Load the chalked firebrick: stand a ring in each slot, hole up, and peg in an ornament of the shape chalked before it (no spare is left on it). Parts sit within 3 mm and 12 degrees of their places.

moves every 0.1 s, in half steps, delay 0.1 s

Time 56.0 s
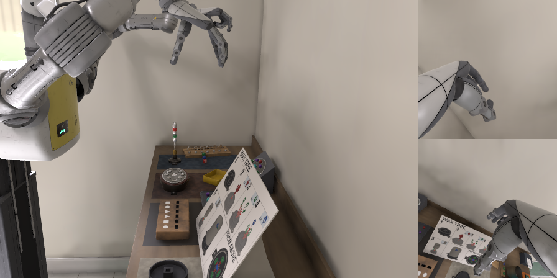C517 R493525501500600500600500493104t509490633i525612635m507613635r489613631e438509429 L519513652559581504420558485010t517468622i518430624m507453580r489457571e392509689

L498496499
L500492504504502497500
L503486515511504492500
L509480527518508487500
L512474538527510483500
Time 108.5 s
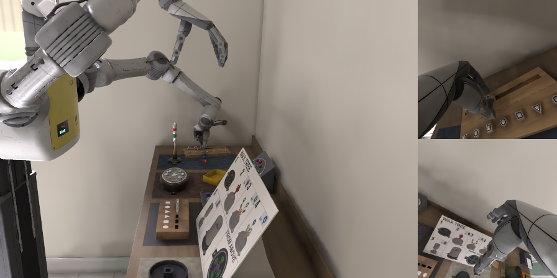C517 R493525501500600500600500493104t509490633i525612635m507613635r489613631e438509428 L498655713498599511534511406004t517465622i519436624m507454580r489457571e442551682

Lt500496500i500505500
Lt501496500i500504500
Lt500496500i500505500
Lt501496500i500499500
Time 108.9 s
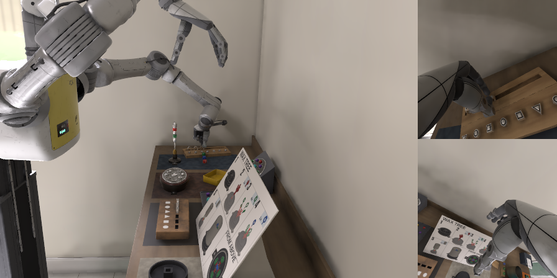C517 R493525501500600500600500493104t509490633i525612635m507613635r489613631e438509428 L498655713498599511534511406000t518460622i519441624m507454580r489457571e442551682

Lt500499500i500501499
Lt500499499i501503498m500499499r500500498
Lm500500497
Lr500499497
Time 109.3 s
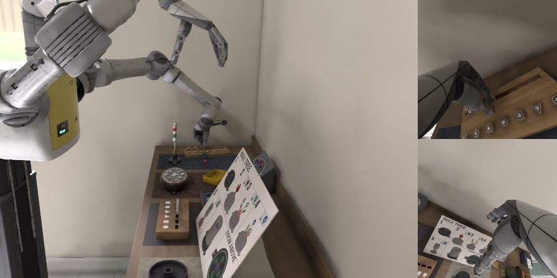C517 R493525501500600500600500493104t509490633i525612635m507613635r489613631e438509428 L498655713498599511534511406000t518459622i520441624m507453579r489457570e442551682

Lt500498499m500500498
hold
hold
hold
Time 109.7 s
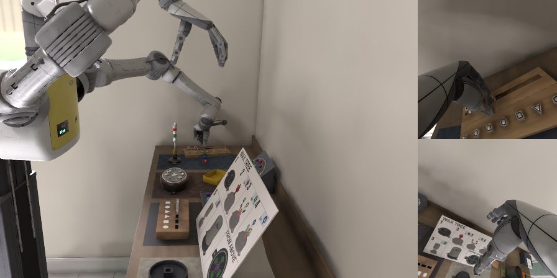C517 R493525501500600500600500493104t509490633i525612635m507613635r489613631e438509428 L498655713498599511534511406000t518460622i520442624m507453577r489456568e442551682

L499496497
hold
L498494499
L496492498
